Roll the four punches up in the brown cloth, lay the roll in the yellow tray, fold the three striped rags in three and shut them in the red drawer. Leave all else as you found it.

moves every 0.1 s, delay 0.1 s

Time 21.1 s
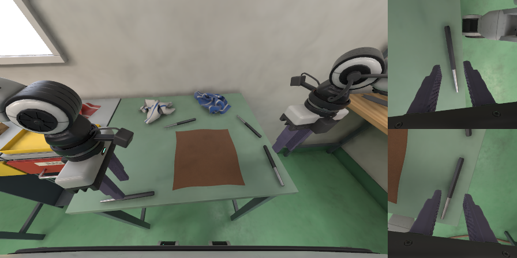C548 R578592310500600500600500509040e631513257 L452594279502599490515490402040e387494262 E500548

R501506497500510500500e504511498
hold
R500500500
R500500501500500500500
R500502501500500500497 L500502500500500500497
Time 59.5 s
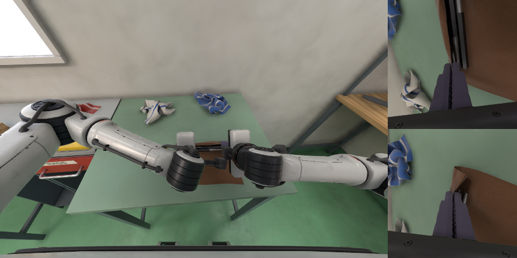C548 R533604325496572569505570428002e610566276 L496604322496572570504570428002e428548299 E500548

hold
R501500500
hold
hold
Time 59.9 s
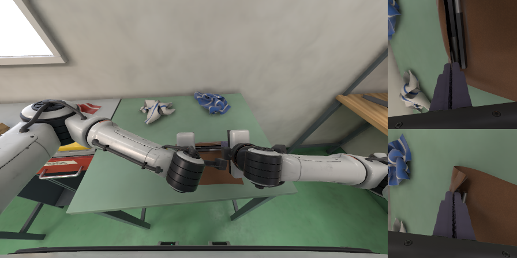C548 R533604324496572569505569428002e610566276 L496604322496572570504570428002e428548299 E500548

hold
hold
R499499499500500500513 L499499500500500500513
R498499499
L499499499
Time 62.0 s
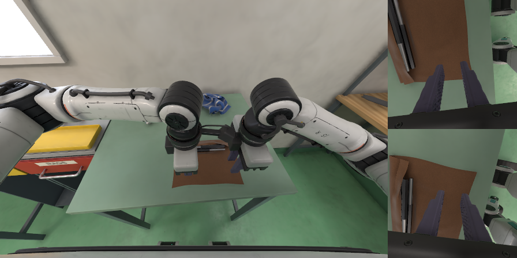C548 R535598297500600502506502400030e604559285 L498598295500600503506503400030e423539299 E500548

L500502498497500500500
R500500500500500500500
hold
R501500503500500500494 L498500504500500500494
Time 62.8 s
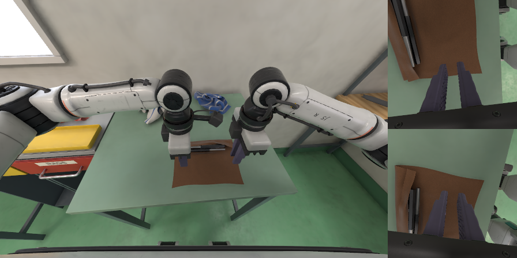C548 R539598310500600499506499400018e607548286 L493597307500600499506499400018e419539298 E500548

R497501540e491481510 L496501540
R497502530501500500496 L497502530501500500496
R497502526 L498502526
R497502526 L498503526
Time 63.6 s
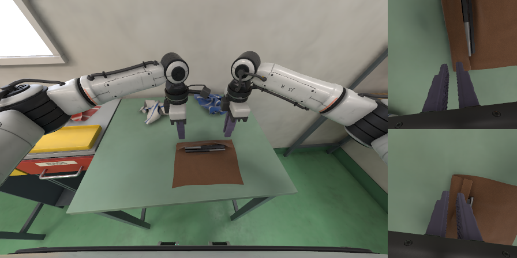C548 R536601336500600499506499400014e597544293 L491601333500600499506499400014e424539299 E500548

hold
L500500500
hold
hold
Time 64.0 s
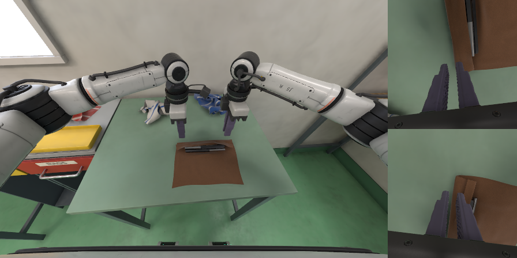C548 R537601337500600500506500400014e597544293 L491601334500600500506500400014e424539299 E500548

R501501495500500500505 L499501495500499500506
R503503490500500500510 L498503490500500500512
R504506487 L497506488
R504508486500500500515 L497508488500500501519
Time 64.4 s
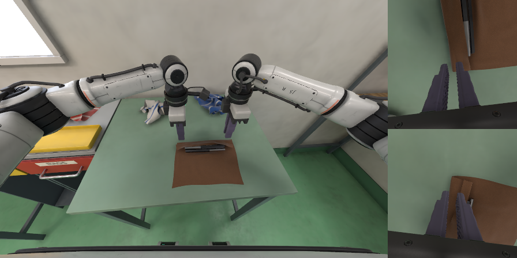C548 R538602333500600500506500400024e600545292 L490602330501600500506500400026e422540298 E500548

R504510487 L498510489
R503511490500500500505 L499511490500500500506
R502512493 L499511493
R501511495 L500511496e497502499
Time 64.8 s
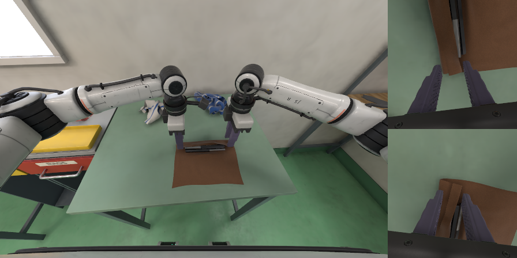C548 R539607328500600500506500400034e603547290 L489607326500600500506500400039e420543297 E500548

R500509497 L500509498
R500507499 L500507499
R500506500 L500506500
R500506500 L500506500
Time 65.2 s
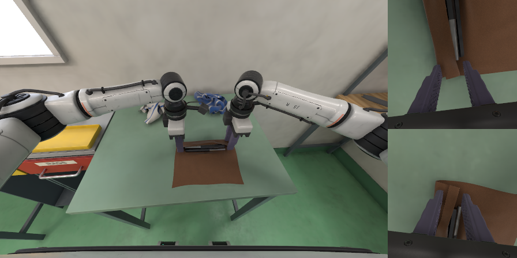C548 R539610328500600500506500400034e603549289 L489610326500600500506500400039e419543297 E500548

R500506500 L500506500
R500506500 L500506500
hold
hold
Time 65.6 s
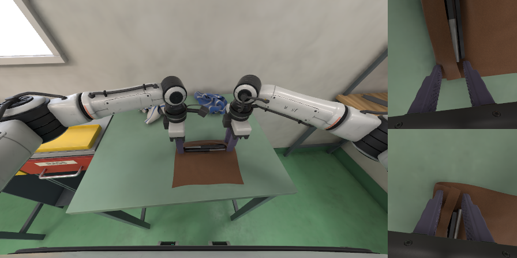C548 R539612328500600500506500400034e603550289 L489612325500600500506500400039e419545297 E500548

hold
R500500499500500501496 L500500499500500500496
R500500498500500500492 L500500498500500500492
R500500498 L500500498
R500500498500500500487 L500500498500500500494
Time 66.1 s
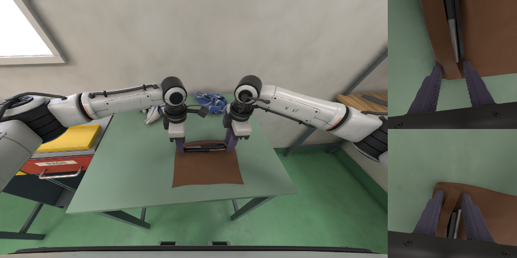C548 R539612327500600500506500400034e603550289 L489612325500600500506500400031e419545297 E500548

R500500497 L500500497
R500500497 L500500497
hold
hold
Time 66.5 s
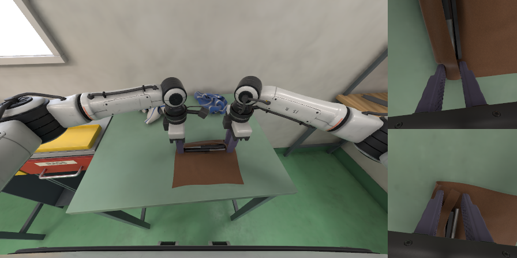C548 R539612326500600500506500400021e604550288 L489612324500600500506500400026e419545297 E500548

hold
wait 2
R500500499500499500495 L500500499500500500496
R500499498500500500490 L500499498500500500490
R501499497500500500490 L500499498500500500490
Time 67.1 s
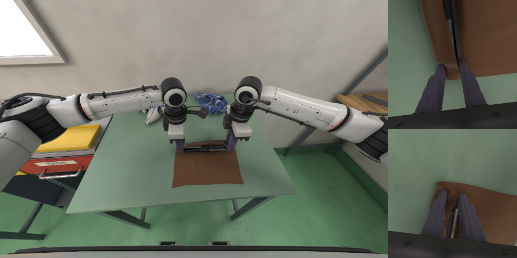C548 R539612326500600500506500400021e604550288 L489612324500600500506500400026e419545297 E500548

R501499498 L500499498
R500499499 L500499498
L500499498500500500497
hold
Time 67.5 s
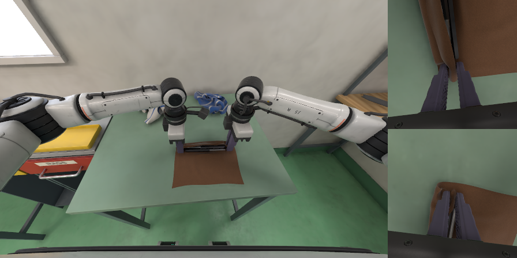C548 R539612325500600500506500400011e604550288 L489612323500600500506500400016e418545297 E500548

R500500500500500500503 L500500500500500500509
hold
hold
hold
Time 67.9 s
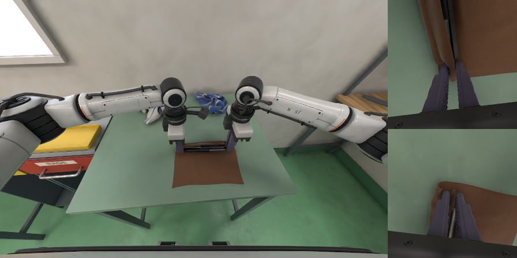C548 R539611325500600500506500400014e604550288 L489611323500600500506500400015e418545297 E500548

R500500500500500500497
hold
hold
R500500497500500500494 L501499496500500500492
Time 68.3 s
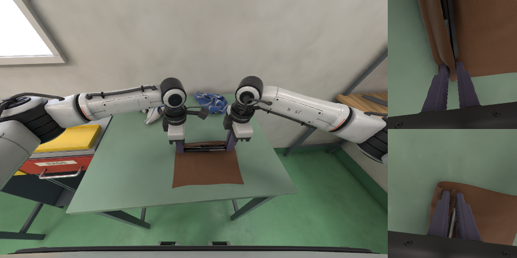C548 R539611325500600500506500400011e604550288 L489611323500600500506500400015e418545297 E500548

R500499495500500500494 L501498494500500500492
L500499496500500500492
hold
hold
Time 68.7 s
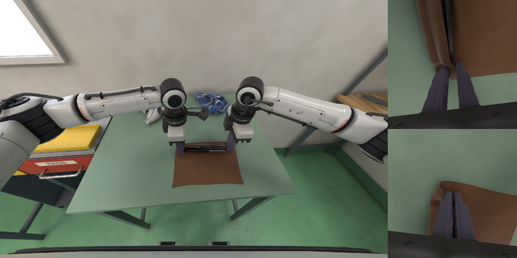C548 R539611324500600500506500400003e605550288 L489611321500600500506500400008e418545297 E500548

R501500499 L500499499
R501497499 L500497499
R500494499 L500494499
R500493499 L500493499
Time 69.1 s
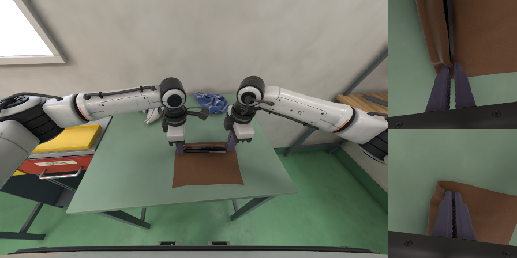C548 R539610323500600500506500400003e605549288 L489610321500600500506500400008e418544297 E500548

R500493499 L500493500
R501493500 L499494500
R501494500 L499494499
R500496499 L500496499
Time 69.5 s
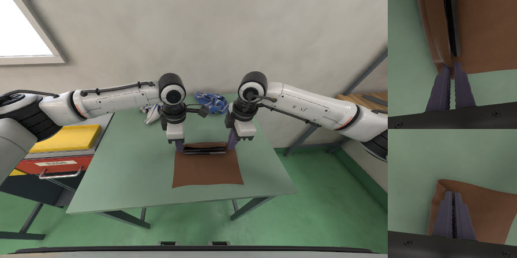C548 R540607323500600500506500400003e606548288 L489607320500600500506500400008e418543297 E500548

hold
R500500500
hold
R500500500
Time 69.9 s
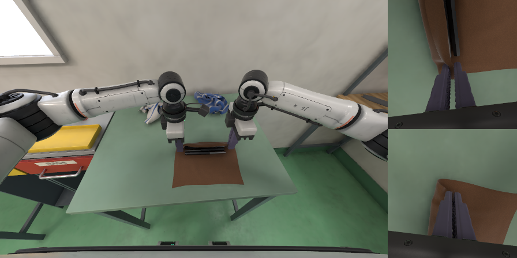C548 R540607323500600500506500400003e606548288 L489607320500600500506500400008e418543297 E500548

R501497498504500500500 L500498498504500500500
R501495496509500501500 L500496495509500500500
R502496495512500501500 L500495493513500501500
R502498494513500501500 L500497493514500501500
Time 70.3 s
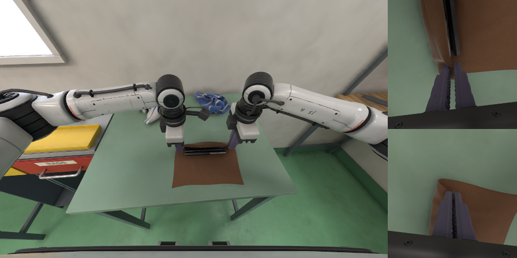C548 R540605322499599512506512401003e610548285 L489605319499599513506513401008e416542296 E500548

R502500493514500501500 L499499493513500501500
R501501493513500501500e513499489 L499501493512500501500
R501501493512500500500 L500501493512500501500
R501501494511500500500 L500502493511500501500
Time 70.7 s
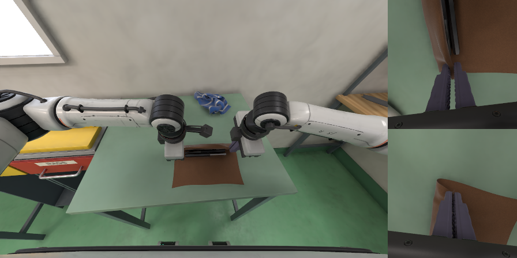C548 R541605319498595532506532406003e615548280 L489605316498595532506532405008e415542296 E500548

R501502496 L500502496506500500500
hold
R500500500500500500500 L500500500
hold
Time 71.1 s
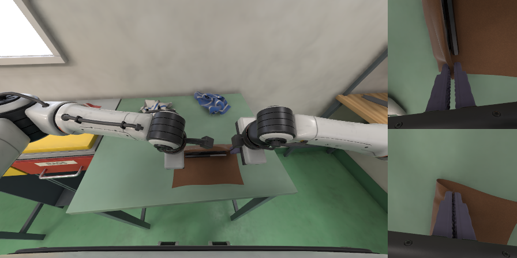C548 R541606318498593537506537407003e616549279 L489606315498593537506537407008e415542296 E500548

hold
hold
R501500500 L499500500
R502499500 L498499500
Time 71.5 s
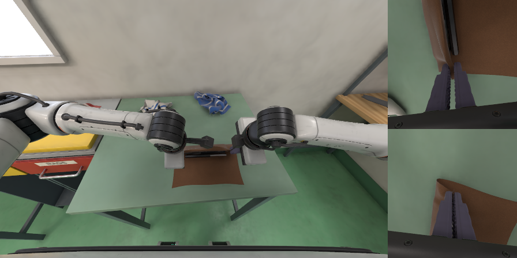C548 R541606318498593537506537407003e616549279 L489606315498593537506537407008e415542296 E500548

R502498500 L497499499
R502498499 L497499499
R503499499 L497499499
R503499499 L498499499
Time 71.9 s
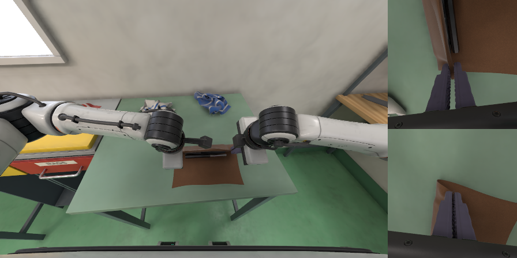C548 R542605318498593537506537407003e617548278 L488605314498593537506537407008e414542296 E500548

L499499499
hold
hold
hold
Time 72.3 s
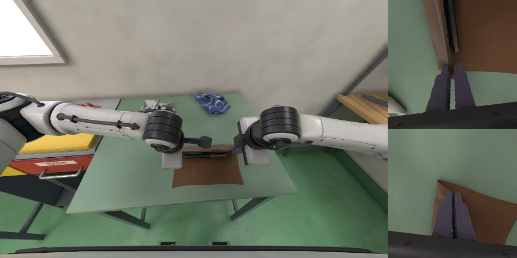C548 R542605317498593537506537407003e617548278 L488605314498593537506537407008e414542296 E500548

R501503497494500500500 L500503496494500500500
R501505493489500499500 L500505493489500500500
R501507493486500499500 L500507493486500500500
R502509493484500499500 L500509492484500499500e499502499
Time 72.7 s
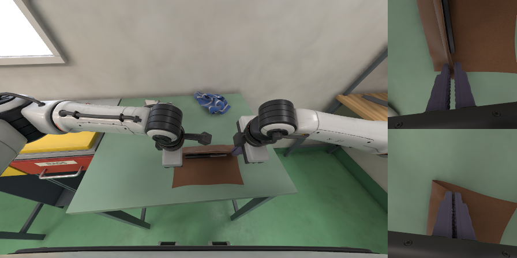C548 R542607315498597524506524403003e616548279 L488607312499597524506524403008e414543295 E500548

R501509493485500499500 L500510493484500499500
R501509494486500499500 L500510495486500499500
R501510496489500499500 L500510496489500499500
R501508498492500499500 L499508497492500500500
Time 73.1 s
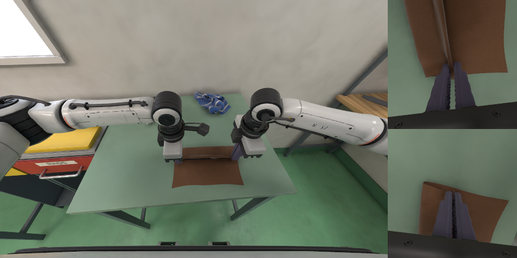C548 R542611313499600504506504400003e613550282 L488611309500600504506504400008e414545295 E500548

R501505499 L499504499
hold
L500501499
hold
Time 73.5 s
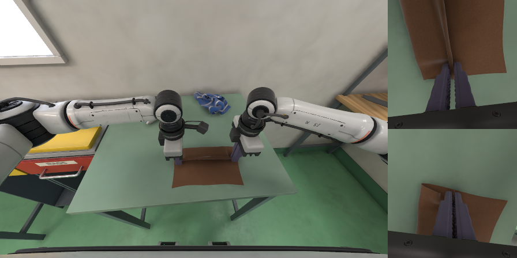C548 R542612313499600500506500400003e612550283 L488612309500600500506500400008e414546295 E500548

hold
R500499502 L499499502
R500498504 L499498504
R500498506503500500500 L499497506502500500500
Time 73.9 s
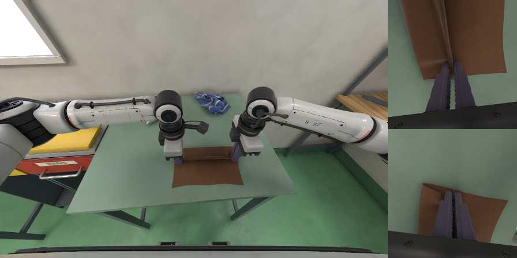C548 R542612313499600500506500400003e611550283 L488612310500600500506500400008e414545295 E500548

R500498507506500500500 L499498507506500500500
R500498507508500500500 L499498507508499501500
R500498507509500500500 L499498506509500501500
R500498507510500500500 L499497507510500501500
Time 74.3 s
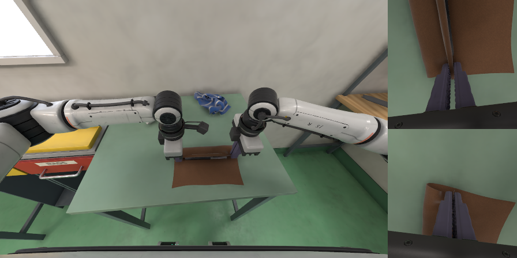C548 R542611316499599511506511401003e613550282 L488611313499599511506511401008e414544295 E500548

R500497506510500501500 L499497507510500501500
R500498503 L499498504506500500500
R500500501502500500500 L500499501502500500500
R500500501
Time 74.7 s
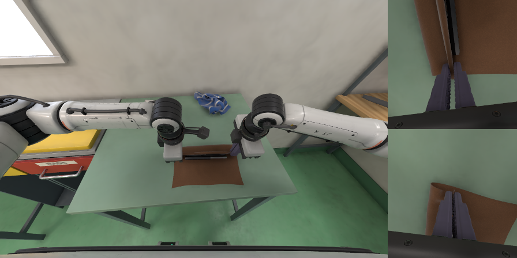C548 R542610318498598521506521402003e614550280 L488610315499598521506521402008e413544295 E500548

hold
hold
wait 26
R501499500507500500500 L499499499507500501500
R501498499513500500500 L499498499513500501500
